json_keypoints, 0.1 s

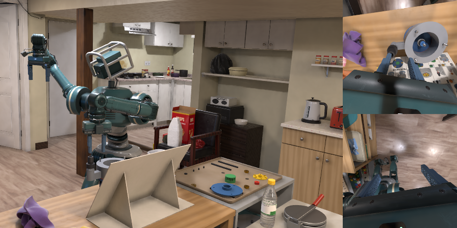R 297 -293 467, 0 0 -100, 0 -100 0, 110. L 587 298 232, 0 0 -100, -77 64 0, 45. Base. Camera 1741 1121 652, -90 -39 -18, -40 91 5
{"right": {"points": [297.1, -292.9, 586.7, 297.0, -227.8, 466.8, 297.0, -357.8, 466.6]}, "left": {"points": [587.0, 298.3, 351.7, 562.1, 319.1, 231.7, 612.2, 277.6, 231.8]}, "base": [0.0, 0.0, 0.000]}

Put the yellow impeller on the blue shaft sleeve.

{"right": {"points": [296.7, -292.0, 587.1, 296.6, -227.0, 467.1, 296.7, -357.0, 467.1]}, "left": {"points": [547.1, 323.1, 363.0, 523.7, 343.6, 242.6, 573.8, 302.0, 243.4]}, "base": [-0.2, 0.3, 0.001]}
